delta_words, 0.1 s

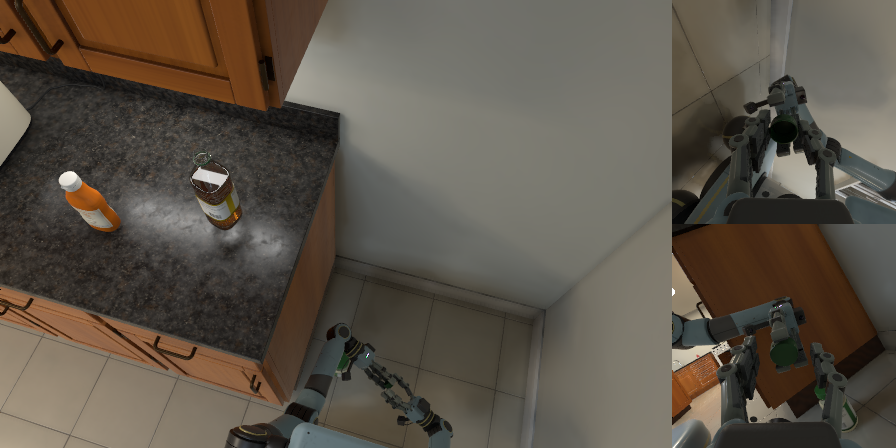R 177 1719 313, -72 -34 61, 42 48 77, 66. L 173 1718 319, 72 35 -59, 41 -91 -4, 36. Camera 2039, 0 88 47, 100 0 0

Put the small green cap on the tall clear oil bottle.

R right 0 tipaway 0 close 40 L close 6
